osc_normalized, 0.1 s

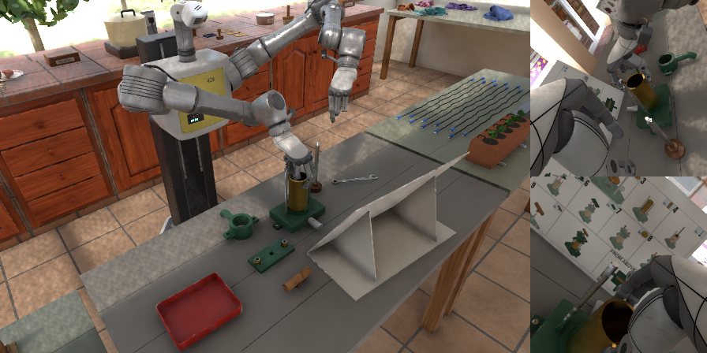R 658 -13 145, 0 0 -100, 100 -1 0, 51, tips 13 16 134, 26 83 135, 7 83 135, -11 44 69. L 602 205 265, 0 0 -100, -49 87 0, 17, tips 15 -28 134, 17 -74 136, 7 -47 80, -11 -43 71. Base. Camera 1269 -652 765, -63 53 -57, 65 76 -3

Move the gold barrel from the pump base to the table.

[0.000, 0.000, 0.000, -0.001, 0.001, 0.005, 0.30, 0.000, 0.000, 0.000, -0.001, -0.008, -0.001, 0.000, -0.007, 0.000, 0.000, 0.000, -0.007, 0.000, 0.000, 0.000, 0.000, 0.000, 0.000, 0.69, 0.000, 0.000, 0.000, 0.000, 0.000, 0.000, 0.000, 0.000, 0.000, 0.000, 0.000, 0.000, 0.000, 0.000, 0.000]
